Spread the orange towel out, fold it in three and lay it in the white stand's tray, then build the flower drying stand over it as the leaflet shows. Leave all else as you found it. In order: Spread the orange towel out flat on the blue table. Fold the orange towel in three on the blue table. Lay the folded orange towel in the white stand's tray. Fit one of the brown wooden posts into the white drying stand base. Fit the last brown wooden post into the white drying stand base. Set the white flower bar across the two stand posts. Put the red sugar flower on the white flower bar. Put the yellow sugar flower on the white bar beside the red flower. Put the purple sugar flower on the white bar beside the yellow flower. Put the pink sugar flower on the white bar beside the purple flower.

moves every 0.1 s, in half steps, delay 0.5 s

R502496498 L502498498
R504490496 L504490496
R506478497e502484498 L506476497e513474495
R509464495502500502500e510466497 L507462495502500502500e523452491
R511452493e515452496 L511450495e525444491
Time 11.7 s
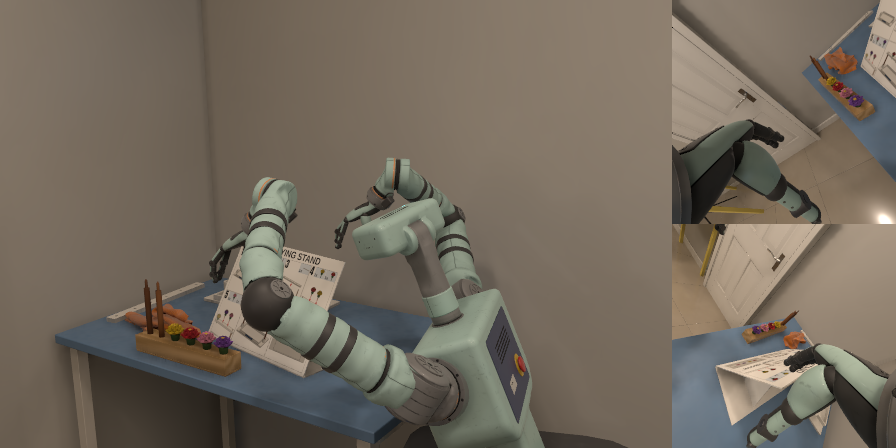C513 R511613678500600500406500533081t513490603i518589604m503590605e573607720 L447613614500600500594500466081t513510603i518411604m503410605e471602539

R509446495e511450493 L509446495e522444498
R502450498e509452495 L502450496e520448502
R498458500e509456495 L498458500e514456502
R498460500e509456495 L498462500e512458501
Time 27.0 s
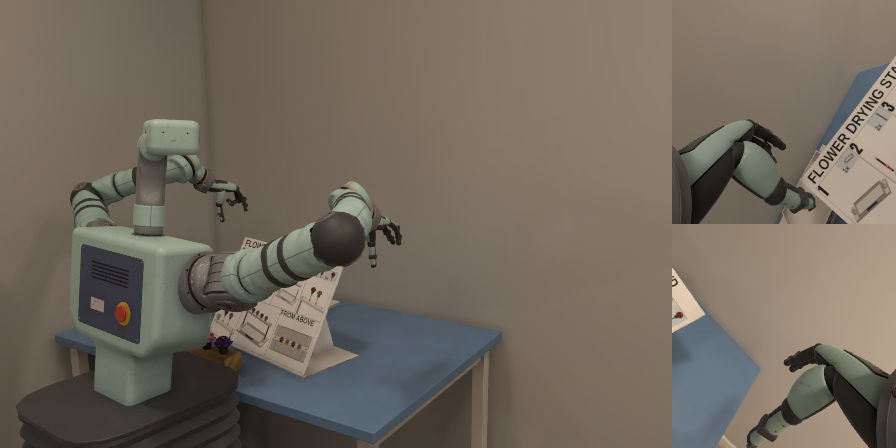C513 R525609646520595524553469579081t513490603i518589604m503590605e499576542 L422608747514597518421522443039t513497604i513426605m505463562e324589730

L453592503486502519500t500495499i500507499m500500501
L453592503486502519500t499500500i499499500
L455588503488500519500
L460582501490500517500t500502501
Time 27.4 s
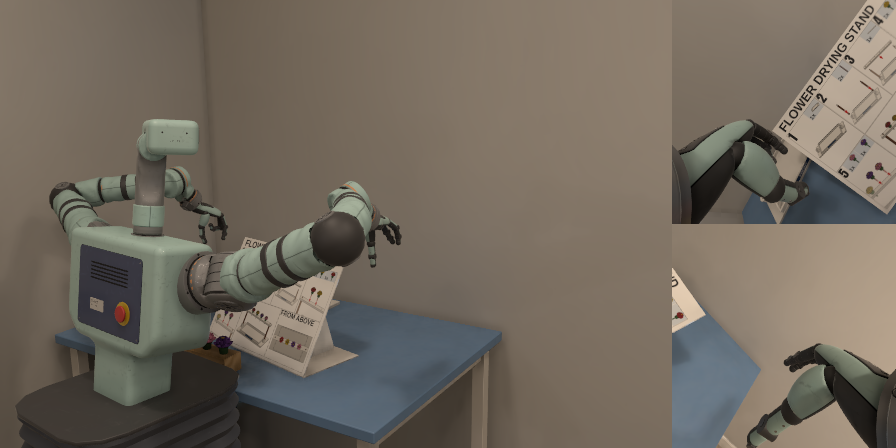C513 R525609646520595524553468579081t513490603i518589604m503590605e500576542 L408627747498600504418501442023t513486604i513436605m505463561e315588725

L470560501493502511500
L480536500495502508500
L492516499498500504500
L498502498
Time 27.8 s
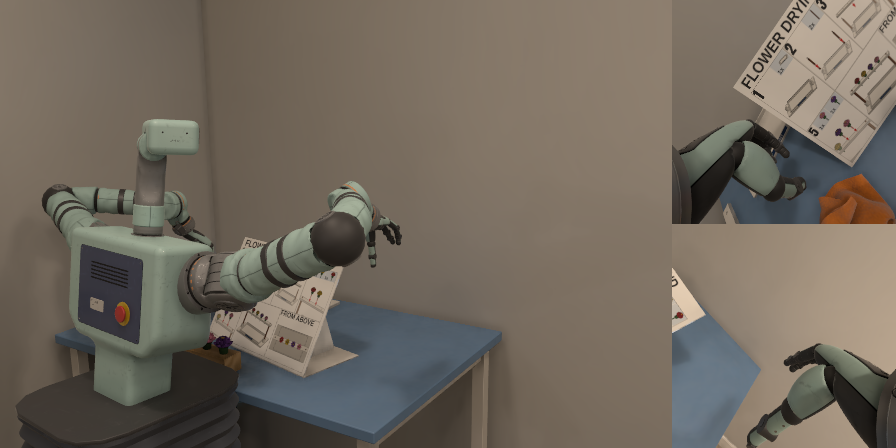C513 R525609646520595524553469579081t513490603i518589604m503590605e500576542 L397648748483598494419483445019t513483604i513440605m505463562e313591724

hold
L498496498
hold
hold
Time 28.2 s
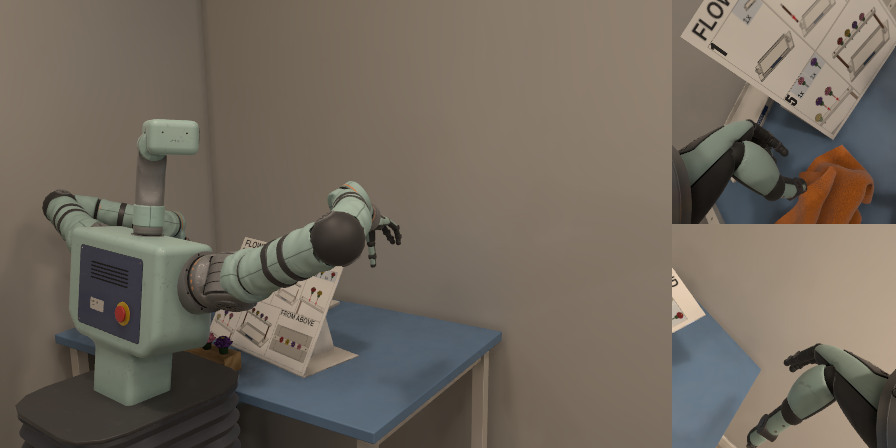C513 R525609646520595524553469579081t513490603i518589604m503590605e500576542 L391661748476596489420473447023t513485605i512436605m505463562e313594725

L496504496
L491516493
L485528488
L481538486
L481542488
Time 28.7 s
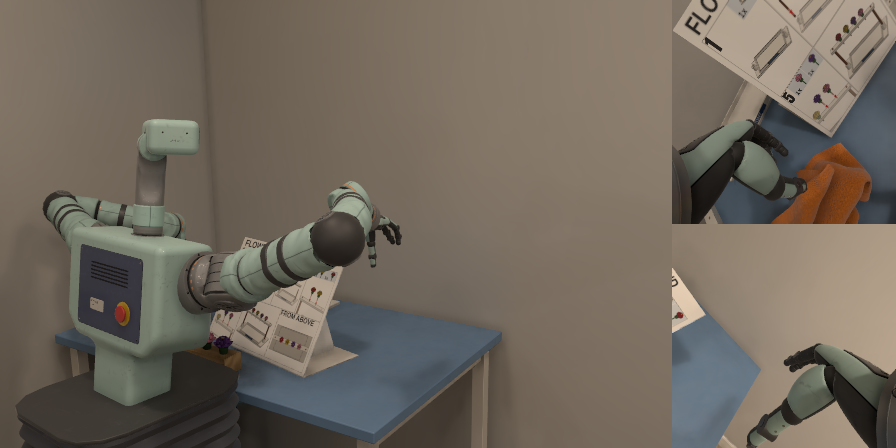C513 R525609646520595524553469579081t513490603i518589604m503590605e500576542 L391661748475596488420473446023t513485605i512436605m505463562e313594725

L483540488
L487536490
L491532493
L492522495
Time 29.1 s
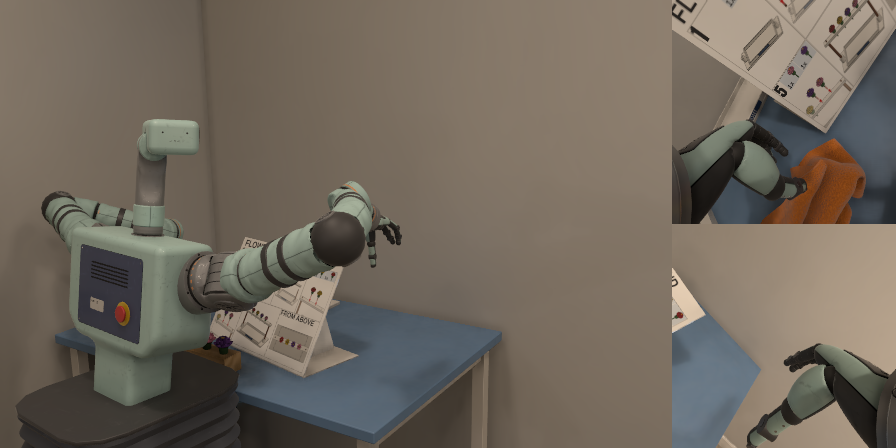C513 R525609646520595524553469579081t513490603i518589604m503590605e500576542 L388667746475596488420473446023t513485605i512436605m505463562e312594724

L494512497
L496504498
hold
hold
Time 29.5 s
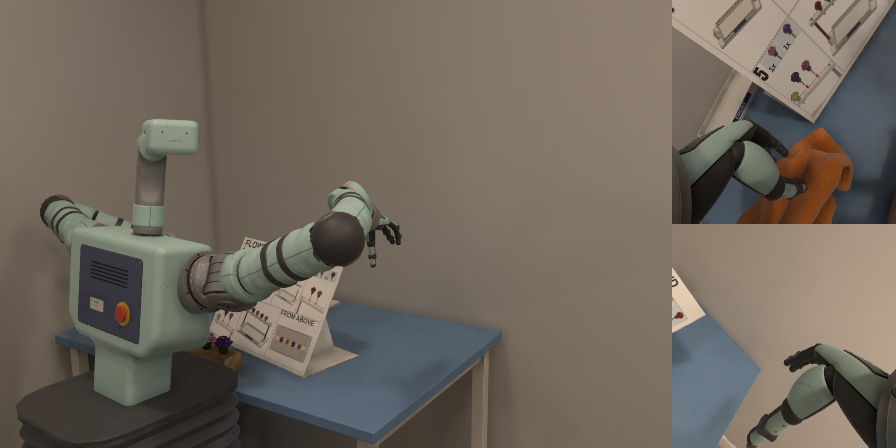C513 R525609646520595524553469579081t513490603i518589604m503590605e500576542 L386676744476596488420473446023t513485605i512436605m505463562e311597724

Lt500496500i500503500
Lt500493500i500505500
Li500505500
Lt500494500i500505500
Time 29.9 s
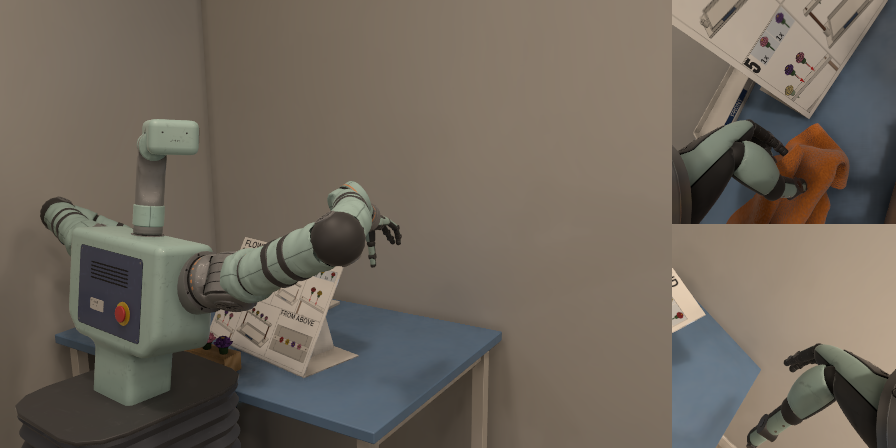C513 R525609646520595524553469579081t513490603i518589604m503590605e500576542 L385678744475596488420473446023t513485605i512436605m505463562e311598724

Lt500495500i500505500
Lt500495500i500505500
Lt499495500i500505500
Lt499495500i500505500
Lt500495500i501505500
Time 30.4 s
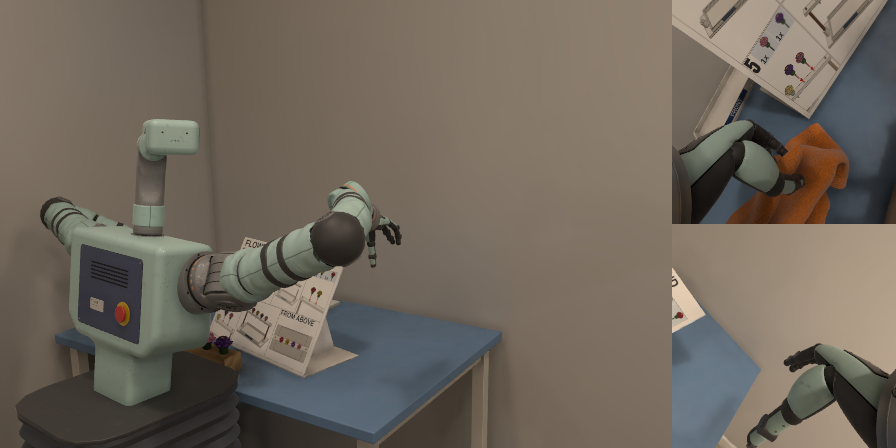C513 R525609646520595524553469579081t513490603i518589604m503590605e500576542 L385678744475596488420473446014t513478605i513441605m505463562e311598724

Lt500494500i501506500
Lt500494500i500506500
Lt500494500i500506500
Lt500494500i501506500
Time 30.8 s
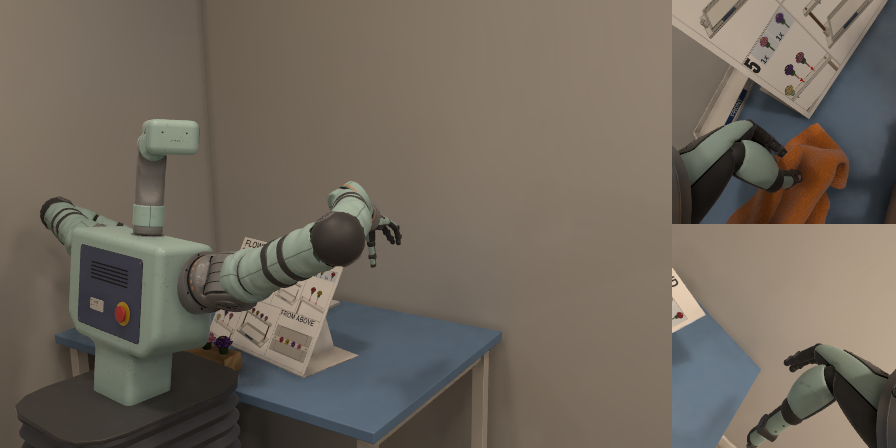C513 R525609646520595524553469579081t513490603i518589604m503590605e500576542 L385678744475596488420473446005t512473605i513447606m505463562e311598724

Lt500492499i501507499
Li501508498
hold
Lt501482494i503517494m500500498
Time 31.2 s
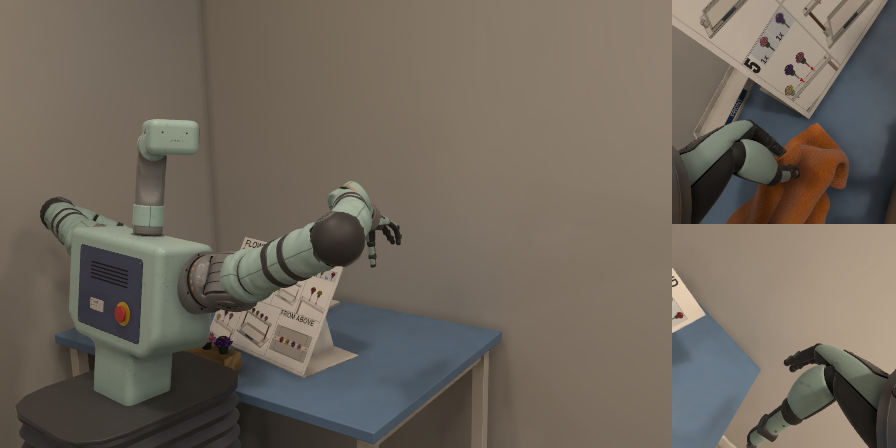C513 R525609646520595524553469579081t513490603i518589604m503590605e500576542 L385678744475596488420473446000t512467605i513452606m505463562e311598724

Lt502474491i504524490m500500497
Lt503472489i505527488
Lm500500497
Lm500500497
hold
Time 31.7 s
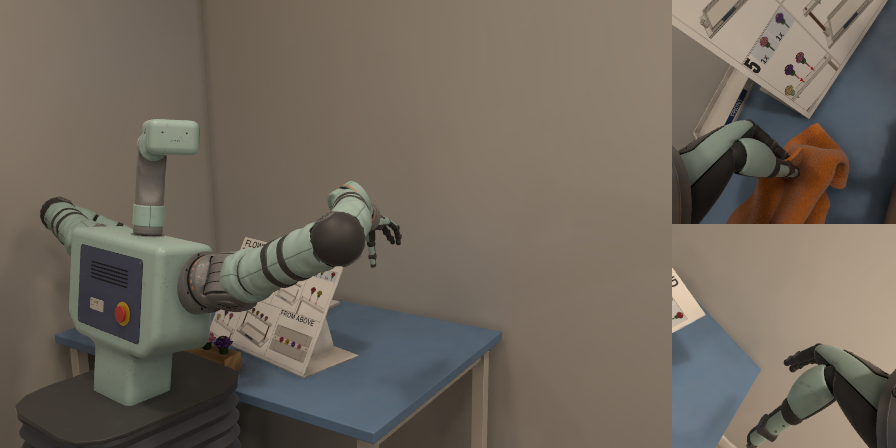C513 R525609646520595524553469579081t513490603i518589604m503590605e500576542 L385678744475596488420473446000t512467606i513453606m505463562e311598724

Lm500500497
L500496500
L498486500m500500498
L496472500m500500498
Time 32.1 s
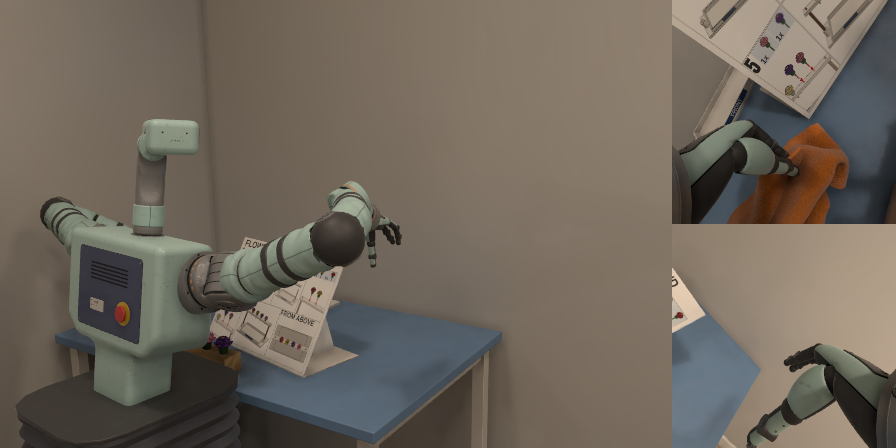C513 R525609646520595524553469579081t513490603i518589604m503590605e500576542 L385678744475596488420473446000t513466606i514453606m505463558e311598724

L494452503m500500498
L491434505m500500498
L489422505
L489416505m500499498
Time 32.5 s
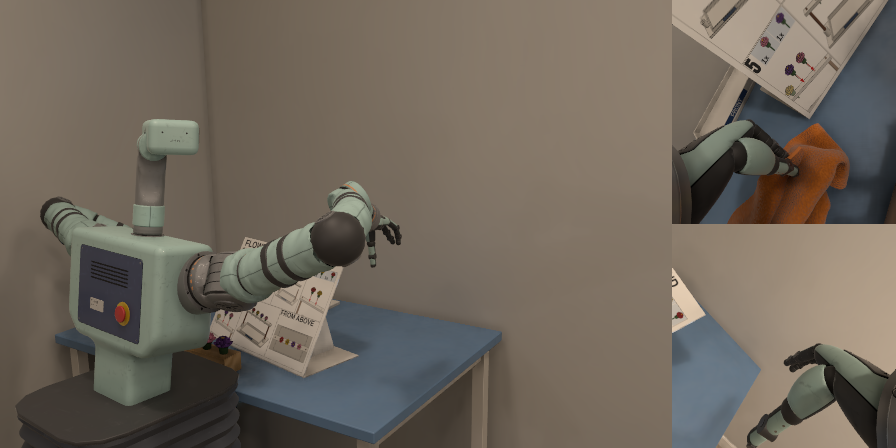C513 R525609646520595524553469579081t513490603i518589604m503590605e500576542 L385677744475596488420473446000t513466606i514453606m505463556e311597724

L489410507503498494500
L489404507507496491500
L491398507510494487500
L491392507512492483500e480454443
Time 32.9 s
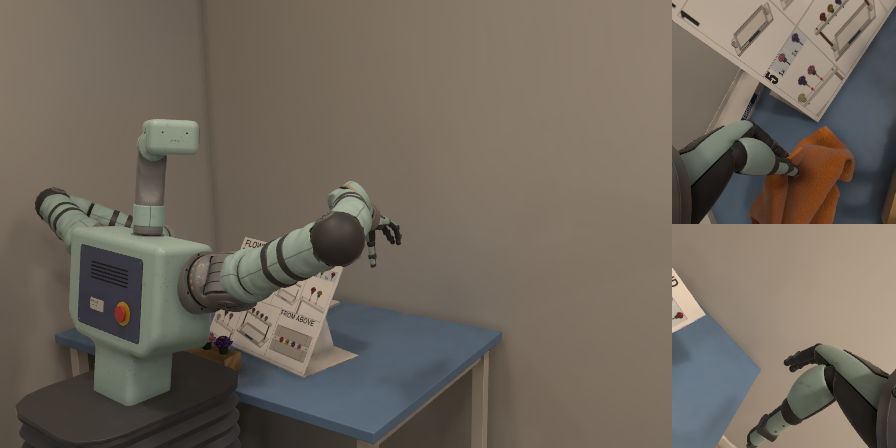C513 R525609646520595524553469579081t513490603i518589604m503590605e500576542 L383664746475596489420473446000t513466606i514453606m505463554e309588720

L491390507512492481500
L491390509512492481500
L491392509512492481500t503473489
L491392509512492481500
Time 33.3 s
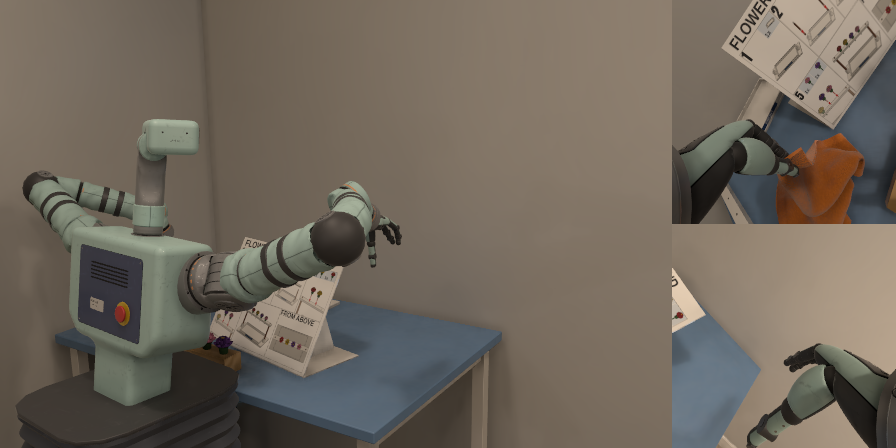C513 R525609646520595524553469579081t513490603i518589604m503590605e500576542 L381643748482598493420481443000t513466606i514453607m505462552e306575709

L487392511514492481500
L481394512514490479500
L474394513515490477500e481512470
L472396513517490478500e479524486
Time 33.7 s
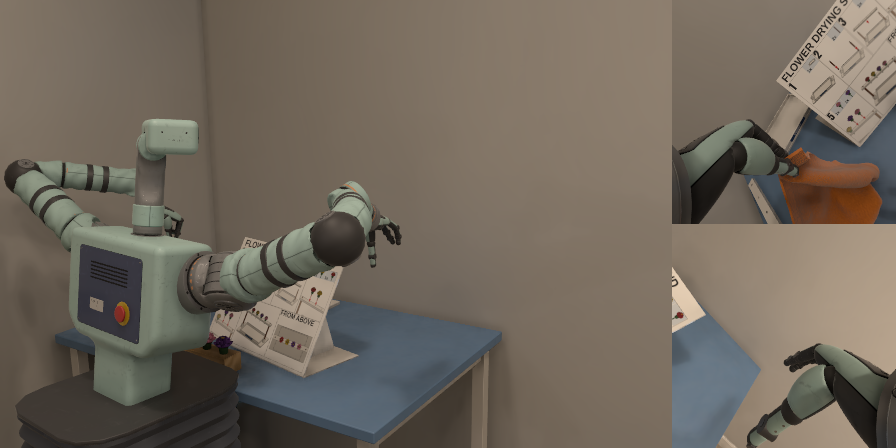C513 R525609646520595524553469579081t513490603i518589604m503590605e500576542 L380619750496600502422498437000t513466606i514453607m505462552e301568696

L472398515517490478500e480528496
L472398515517490478500e488520499
L472402515516490480500e494512499
L476408513514492481500e497514512
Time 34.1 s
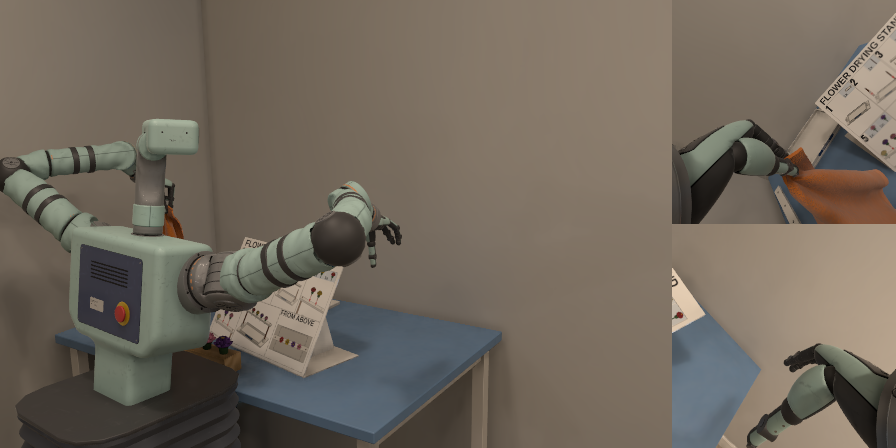C513 R525609646520595524553469579081t513490603i518589604m503590605e500576543 L377596753512598513428517432000t512465606i514452607m505462552e298567688

L483430508512494485500e498512514
L487456505507496491500e499506506
L492478501505498494500e500502502
L498492500502498498500
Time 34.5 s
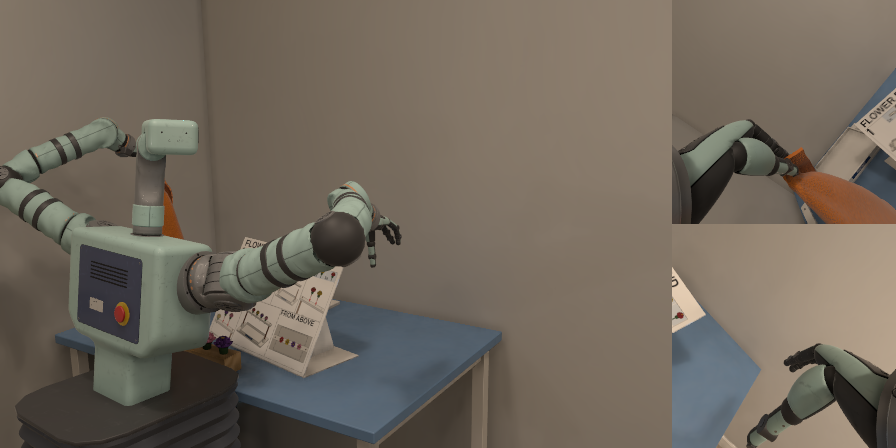C513 R524609646520595524553469579081t513490603i518589604m503590605e500576543 L371573757526593526438537431000t512465606i513452607m505462552e295572687

hold
hold
hold
hold
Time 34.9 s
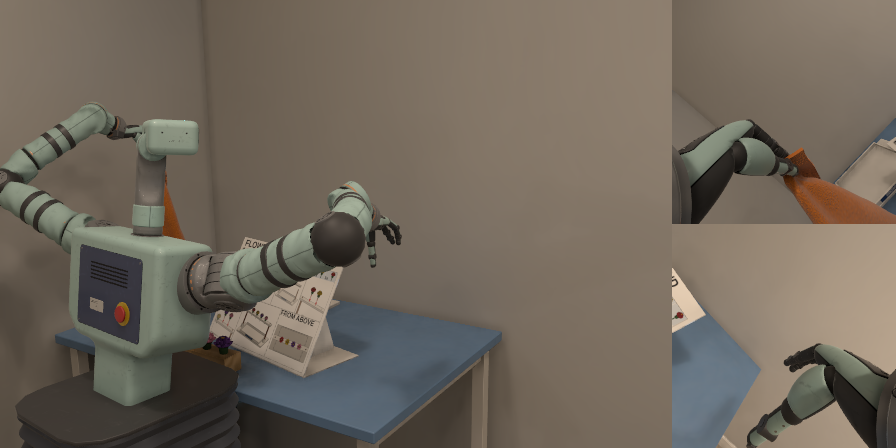C513 R525609646520595524553469579081t513490603i518589604m503590605e500576543 L369563759533589532444546431000t512465606i513452607m505462552e294574689

hold
hold
hold
hold
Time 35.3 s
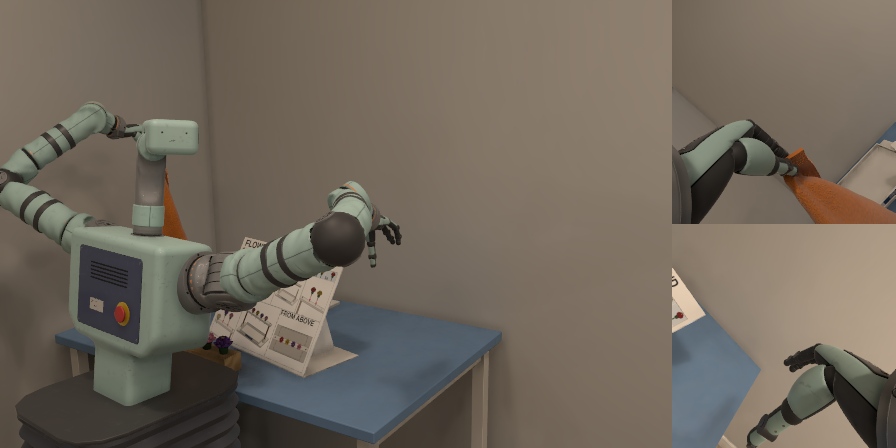C513 R525609646520595524553469579081t513490603i518589604m503590605e500576543 L369563759533589533444546431000t512465606i513452607m505462552e294574689

hold
hold
hold
hold
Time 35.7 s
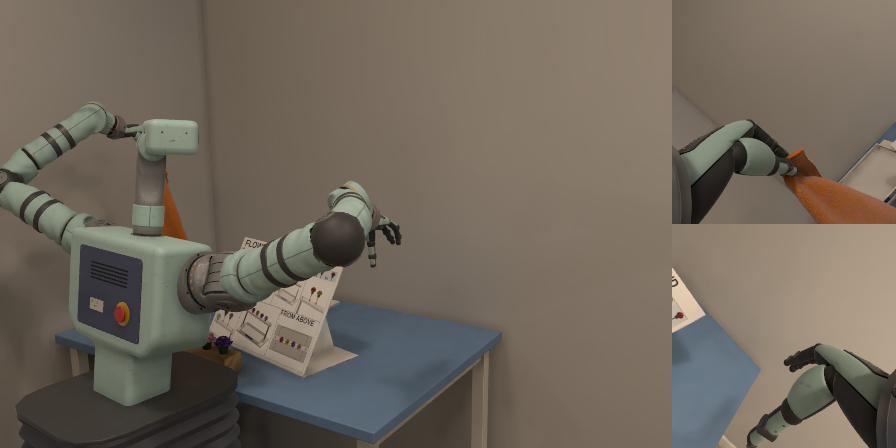C513 R525609646520595524553469579081t513490603i518589604m503590605e500576543 L369563759532589533444546431000t512465606i513452607m505462552e294574689

hold
hold
hold
hold
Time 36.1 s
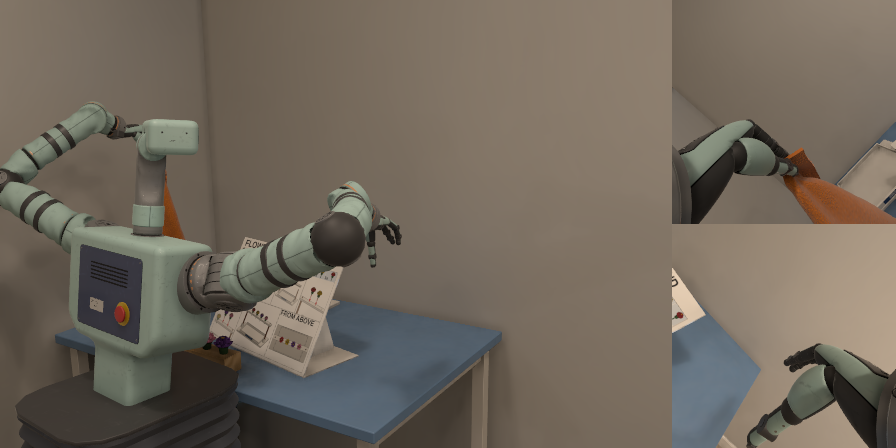C513 R525609646520595524553469579081t513490603i518589604m503590605e500576543 L369563759532589533444546431000t512465606i513452607m505462552e294574689

hold
hold
hold
hold
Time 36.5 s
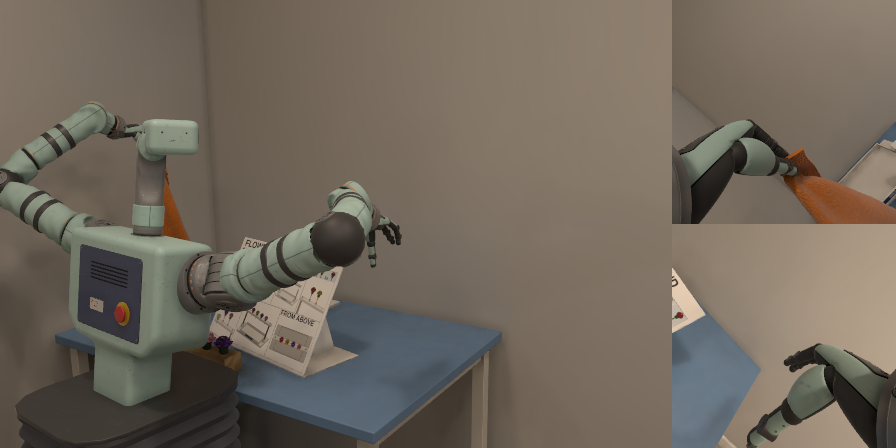C513 R525609646520595524553469579081t513490603i518589604m503590605e500576543 L369563759532589533444546431000t512465606i513452607m505462552e294574689

hold
hold
hold
hold
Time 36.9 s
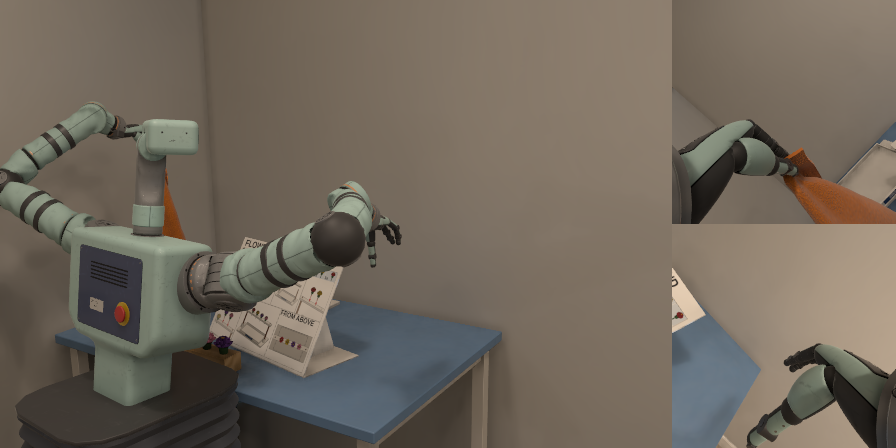C513 R525609646520595524553469579081t513490603i518589604m503590605e500576543 L369563759532589533444546431000t512465606i513452607m505462552e294574689

hold
hold
hold
hold
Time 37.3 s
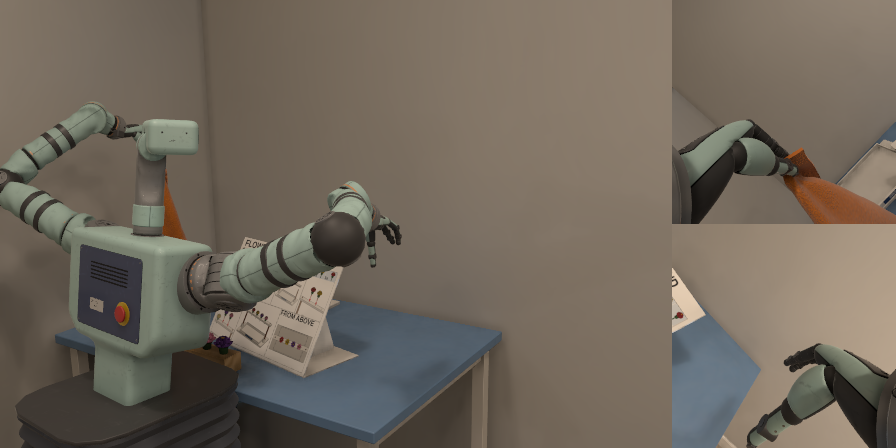C513 R525609646520595524553469579081t513490603i518589604m503590605e500576543 L369563759532589533444546431000t512465606i513452607m505462552e294574689

hold
hold
hold
hold
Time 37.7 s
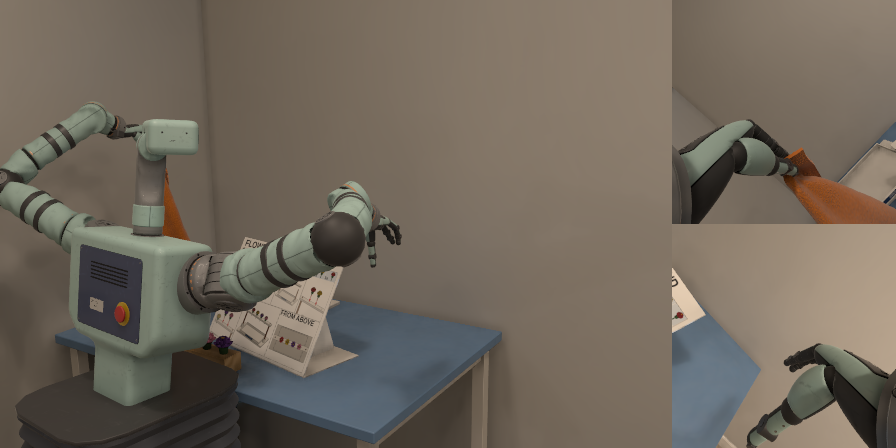C513 R525609646520595524553469579081t513490603i518589604m503590605e500576543 L369563759532589533444546431000t512465606i513452607m505462552e294574689

hold
hold
hold
hold
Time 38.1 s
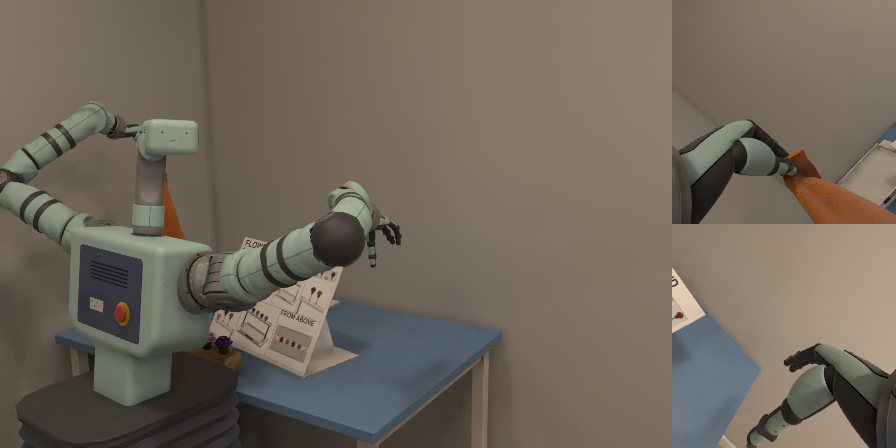C513 R525609646520595524553469579081t513490603i518589604m503590605e500576543 L369563759532589533444546431000t512465606i513452607m505462552e294574689

hold
hold
hold
hold
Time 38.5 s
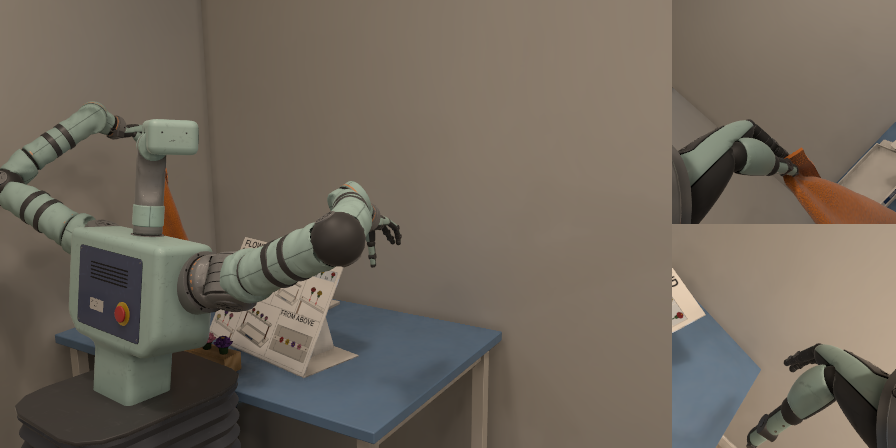C513 R525609646520595524553469579081t513490603i518589604m503590605e500576543 L369563759532589533444546431000t512465606i513452607m505462552e294574689

hold
hold
hold
hold
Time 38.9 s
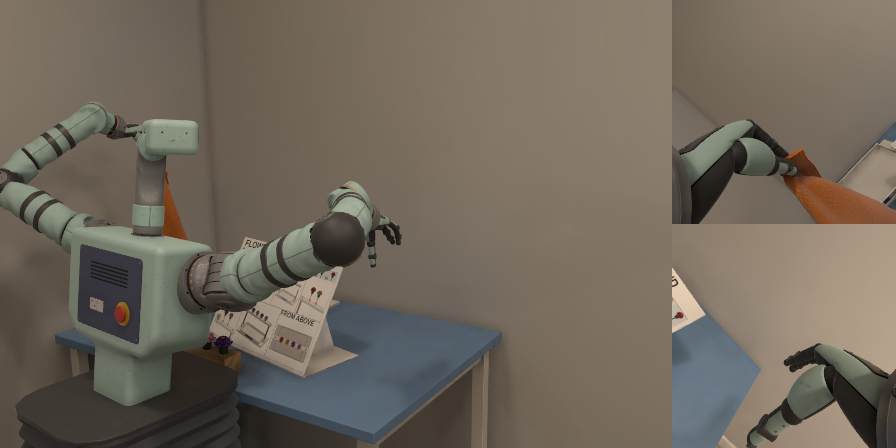C513 R525609646520595524553469579081t513490603i518589604m503590605e500576543 L369563759532589533444546431000t512465606i513452607m505462552e294574689

hold
hold
hold
hold
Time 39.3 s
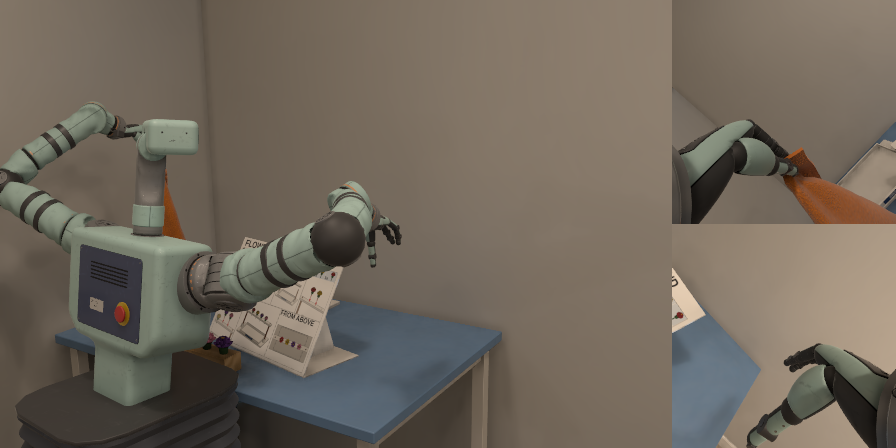C513 R525609646520595524553469579081t513490603i518589604m503590605e500576543 L369563759532589533444546431000t512465606i513452607m505462552e294574689

hold
hold
hold
hold
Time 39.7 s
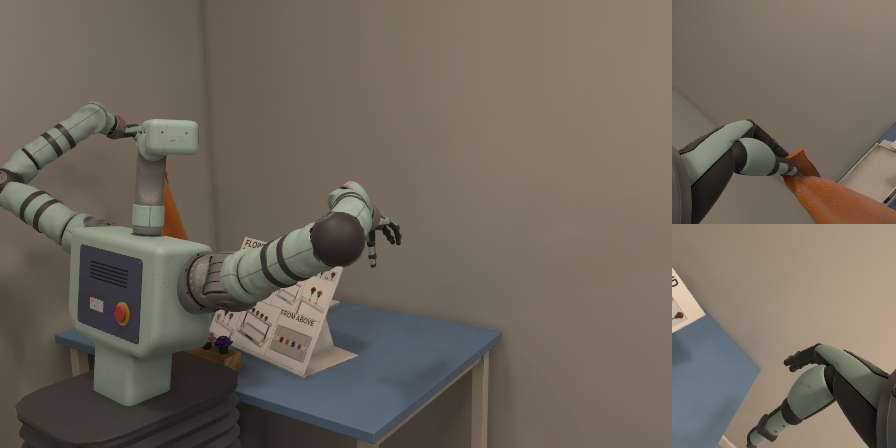C513 R525609646520595524553469579081t513490603i518589604m503590605e500576543 L369563759532589533444546431000t512465606i513452607m505462552e294574689

hold
hold
hold
hold
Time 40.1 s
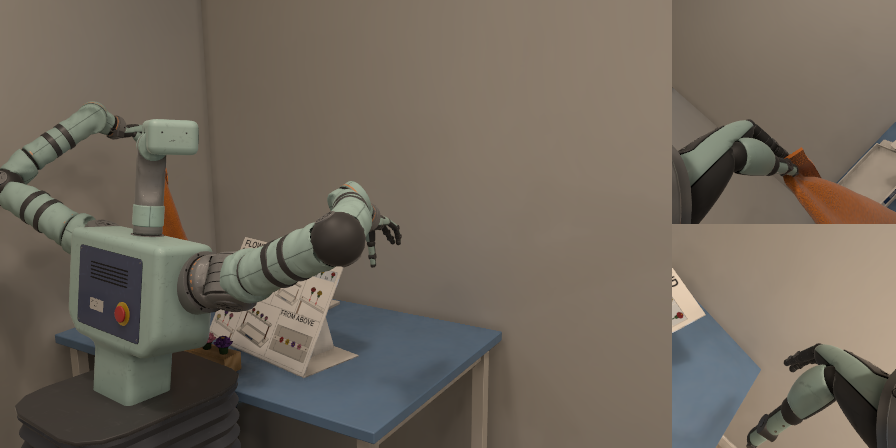C513 R525609646520595524553469579081t513490603i518589604m503590605e500576543 L369563759532589533444546431000t512465606i513452607m505462552e294574689

hold
hold
hold
hold
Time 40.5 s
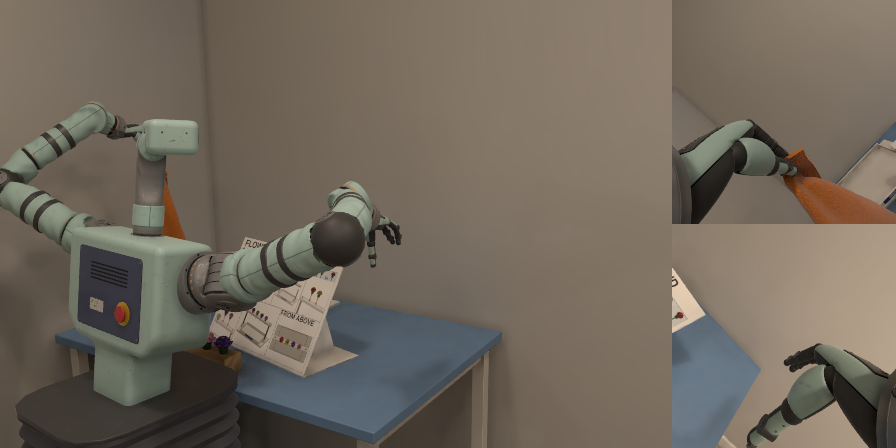C513 R525609646520595524553469579081t513490603i518589604m503590605e500576543 L369563759532589533444546431000t512465606i513452607m505462552e294574689

hold
hold
hold
hold
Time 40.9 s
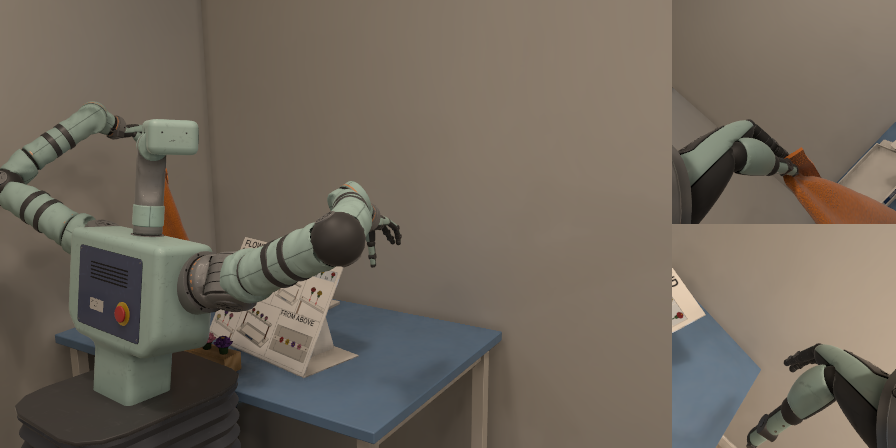C513 R525609646520595524553469579081t513490603i518589604m503590605e500576543 L369563759532589533444546431000t512465606i513452607m505462552e294574689

hold
hold
hold
hold
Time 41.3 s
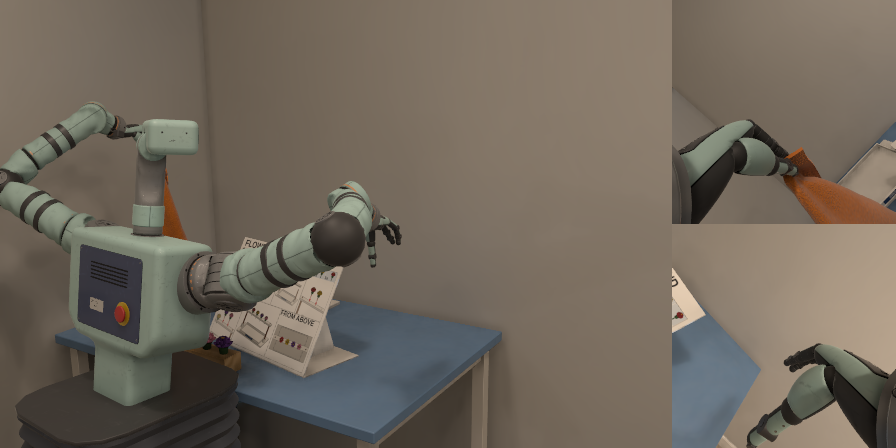C513 R525609646520595524553469579081t513490603i518589604m503590605e500576543 L369563759532589533444546431000t512465606i513452607m505462552e294574689

hold
hold
hold
hold
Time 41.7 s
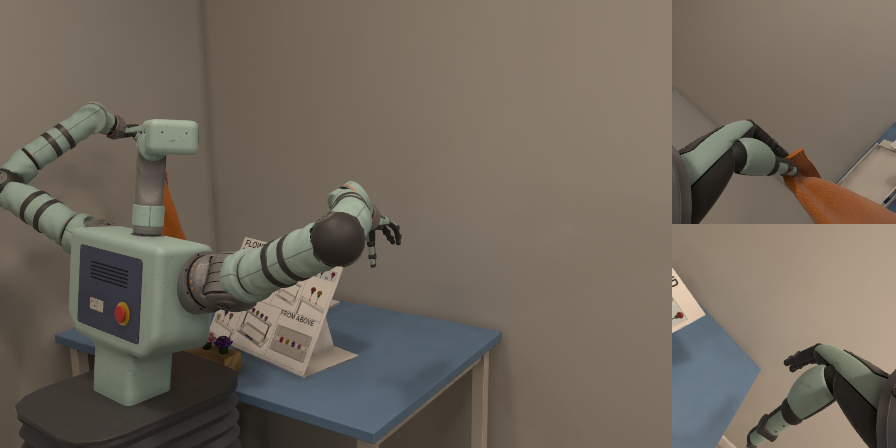C513 R525609646520595524553469579081t513490603i518589604m503590605e500576543 L369563759532589533444546431000t512465606i513452607m505462552e294574689

hold
hold
hold
hold
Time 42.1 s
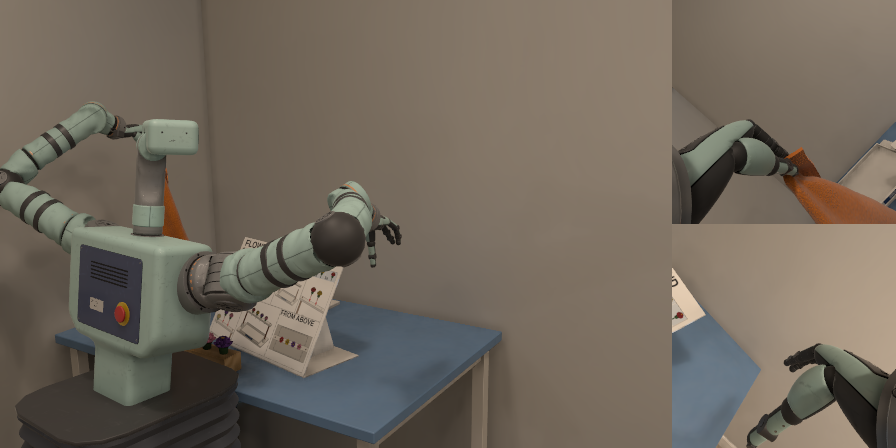C513 R525609646520595524553469579081t513490603i518589604m503590605e500576543 L369563759532589533444546431000t512465606i513452607m505462552e294574689

hold
hold
hold
hold
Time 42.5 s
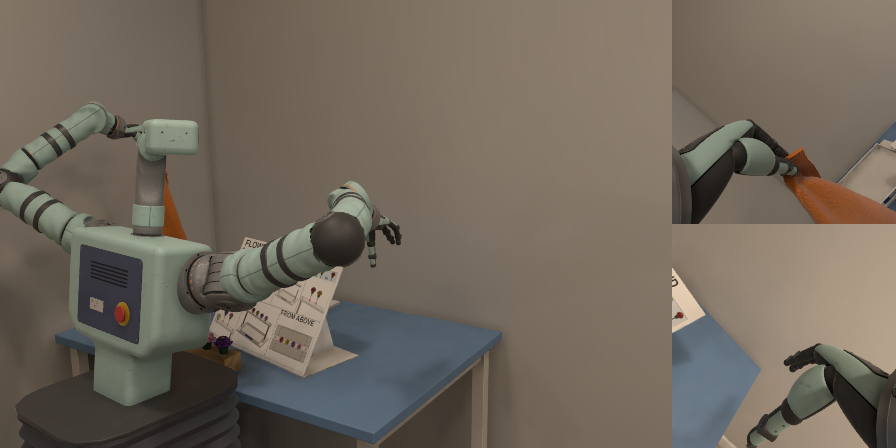C513 R525609646520595524553469579081t513490603i518589604m503590605e500576543 L369563759532589533444546431000t512465606i513452607m505462552e294574689

hold
hold
hold
hold
hold
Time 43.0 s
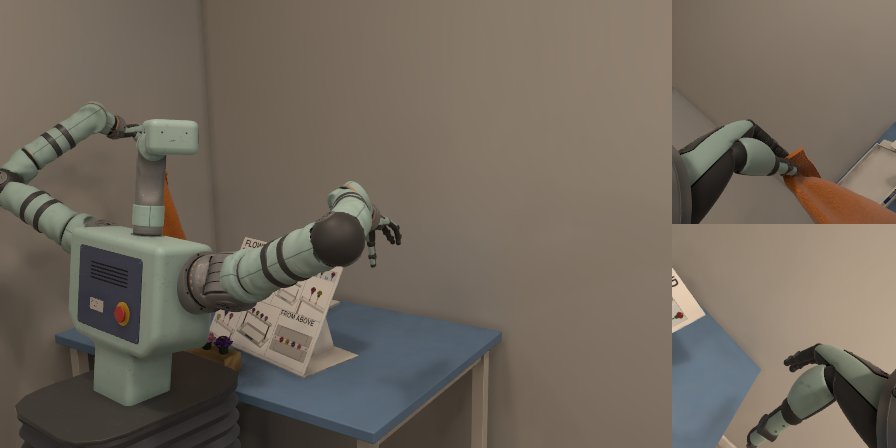C513 R525609646520595524553469579081t513490603i518589604m503590605e500576543 L369563759532589533444546431000t512465606i513452607m505462552e294574689

hold
Ri499500500m500493500
Ri497500500m500474495
Ri496500500m501455478
Ri496500500m502455461
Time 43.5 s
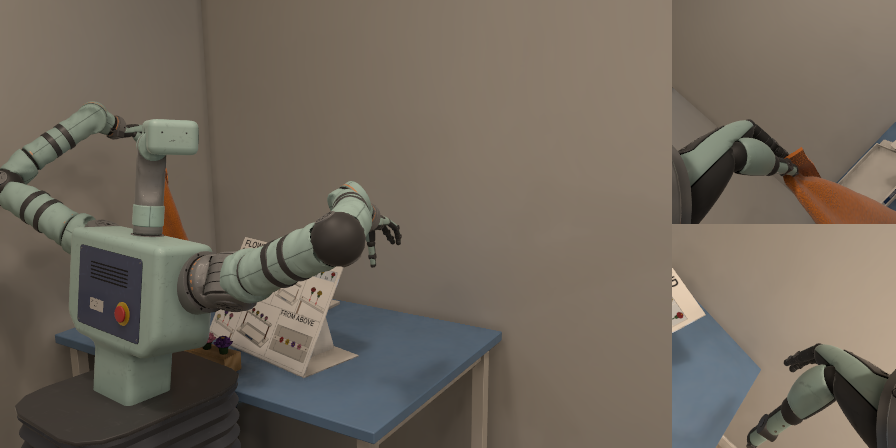C513 R525609646520595524553469579081t513490603i518589604m503590605e500576543 L369563759532589533444546431000t512465606i513452607m505462552e294574689

Rm501472463
Rm500490477
Rm501498494
Rm500499497
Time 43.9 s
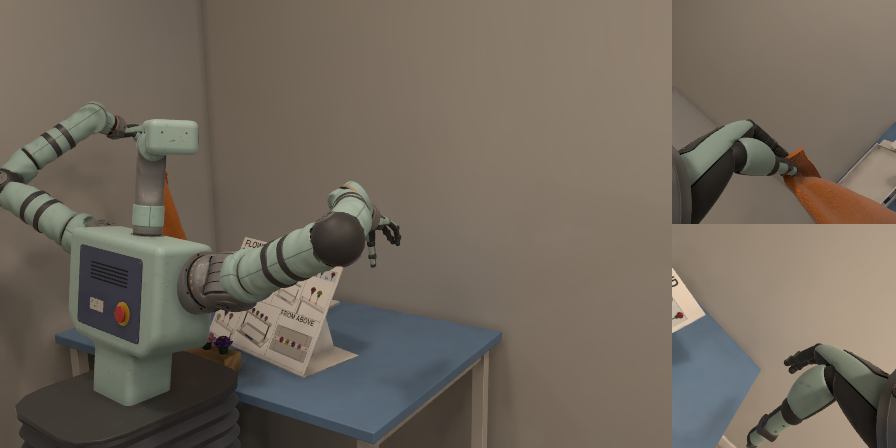C513 R525609646520595524553469579079t513490603i516589604m503574604e500576543 L369563759532589533444546431000t512465606i513452607m505462552e294574689

hold
hold
Rm500500499
hold
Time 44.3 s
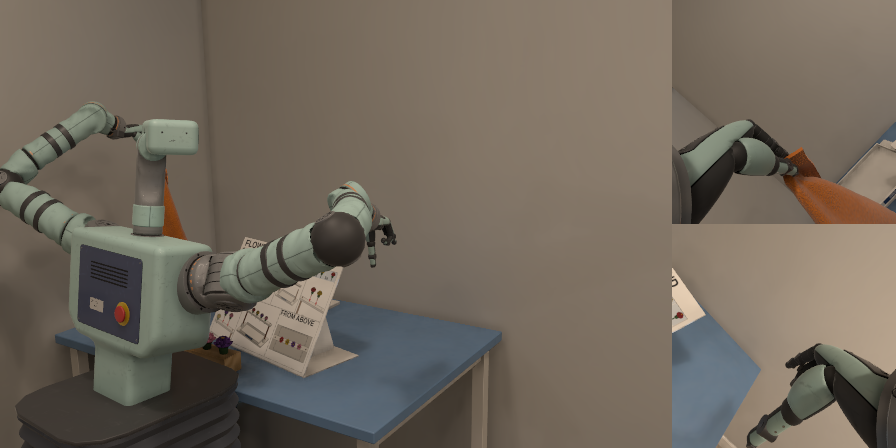C513 R525609646520595524553469579061t513489603i513588604m505537565e500576543 L369563759532589533444546431000t512465606i513452607m505462552e294574689

R494496499500498500500 L501494494500502500500
R486492502500494498500 L507488489502504500500
R471486507500486496500 L516478482504508500500
R454480513501478494500 L527466473506514501500
R444476516501472492500 L534458466508518499500
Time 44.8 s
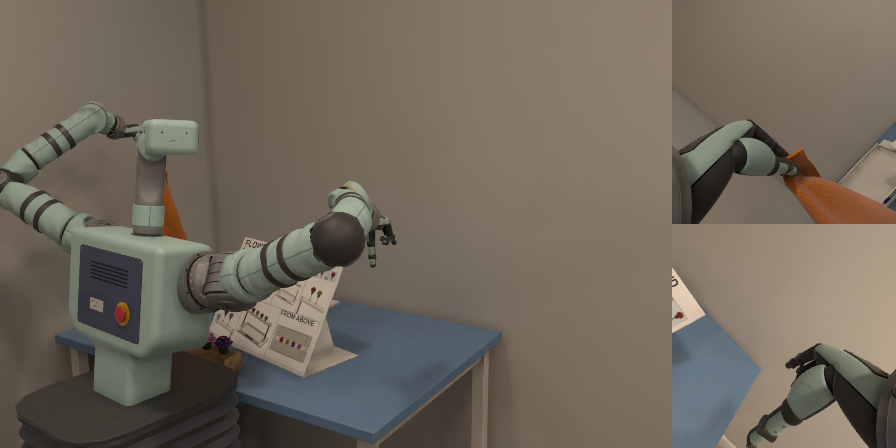C513 R525609646520595524553469579060t513489603i513588604m505536563e500576543 L369563759532589533444546431000t512465606i513452607m505462552e294574689

R438474517501470492500 L538454464508518499500
R435472519503468490500 L540454462508518499500
R435474521501466490500 L542454463508520501500
R435474521501468492500 L542452463508520501500
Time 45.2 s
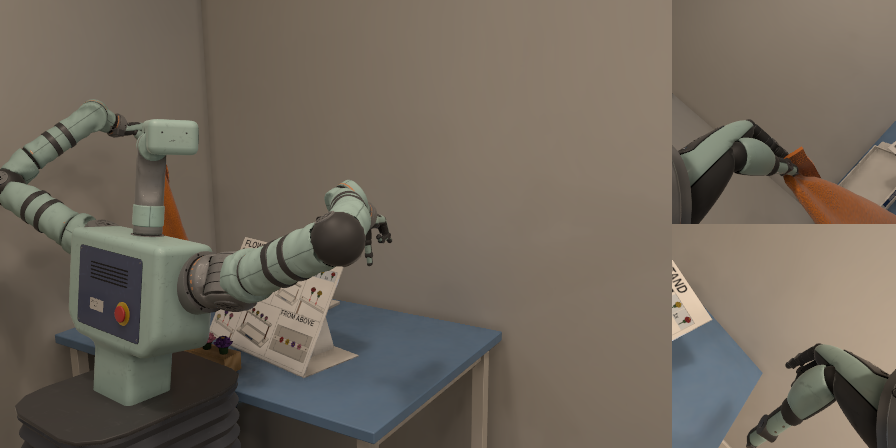C513 R520607648520594526546467582060t513489603i513588604m505536563e500576543 L372560757534588533441547435000t512465606i513452607m505462552e296573691

R437474521501468492500 L540454462508520499500e567528606
R435472521501468492500 L538454464506520499500e591534619
R435474521501468492500 L540452466508520499500e595508589
R435472519503466492500 L543450461510518501500e583484554
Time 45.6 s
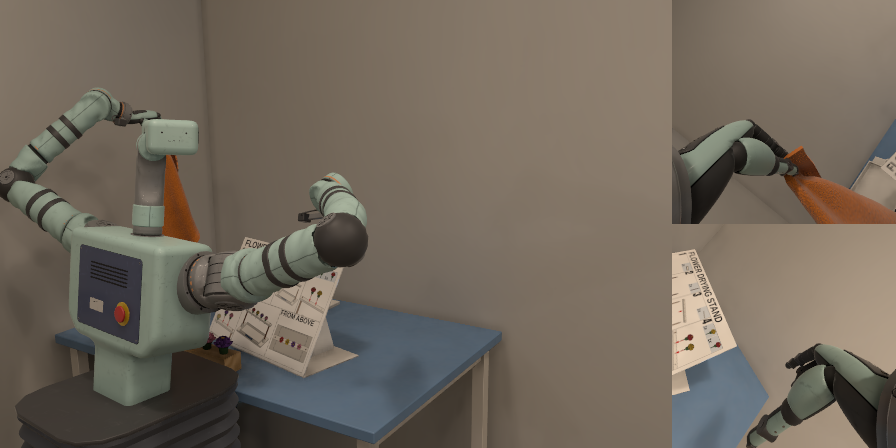C513 R506602652521593532523464590060t513489603i513588604m505536563e503578545 L381550749538586533432551447000t512465606i513452607m505462552e300573701

R436472515503466492500 L541452456510518501500e573476534
R438474515501468490500 L539452456508520499500
R440474517501470490500 L536456462508518499500
R448478516501474494500 L531464471506514499500
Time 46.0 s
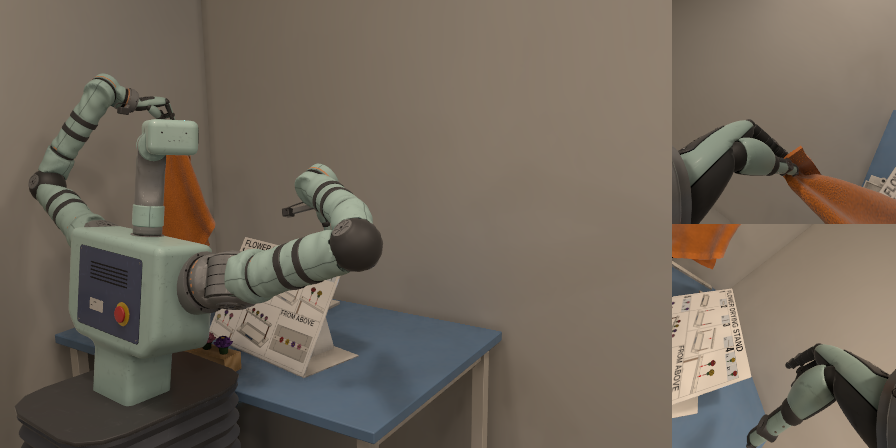C513 R492596657519591536498463593060t513489603i513588604m505536563e511582554 L390540741543584532425553460000t513465606i513452607m505462552e318577723

R462484512500482496500 L522472480504512498500
R477490505502490498500 L512482487504508500500
R488494501
L497496494
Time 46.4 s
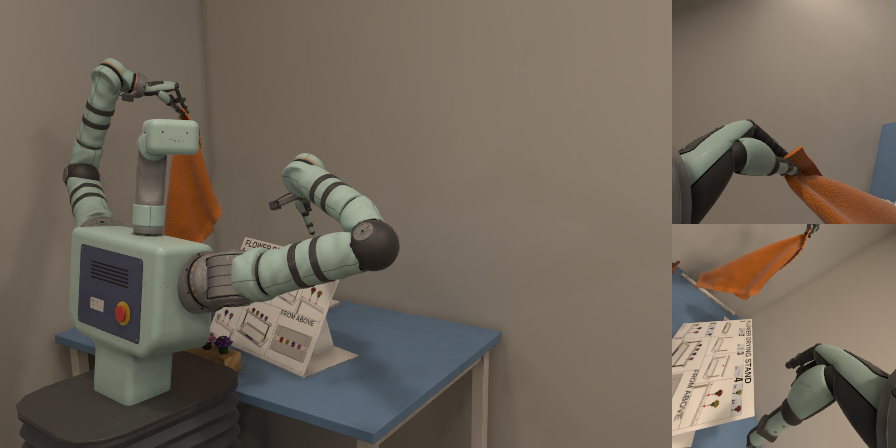C513 R478591662516590542472464589060t513489603i513588604m505536563e518584568 L399530733547583531420555475000t513465606i513452607m505462552e333571728

R500496496500500500500 L496496496
hold
hold
hold
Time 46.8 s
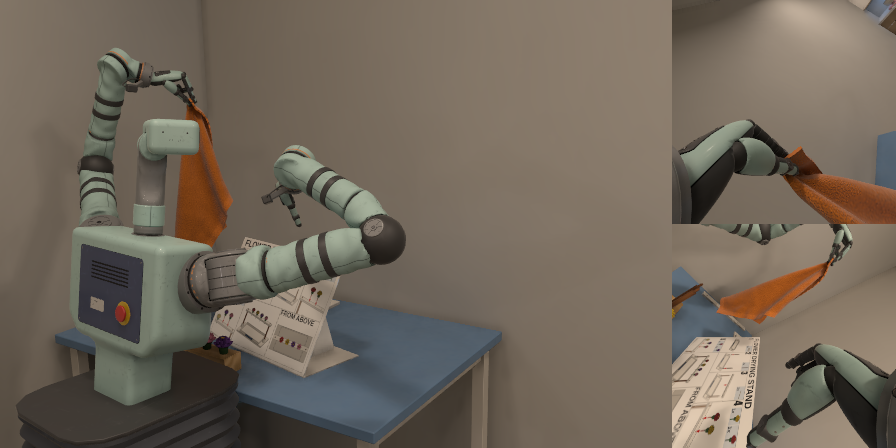C513 R471588665513589544461464585060t513489603i513588604m505536563e519584574 L404525729549582530418555483000t513465606i513452607m505462552e338568729

R498498498
R500498498
hold
R500498496
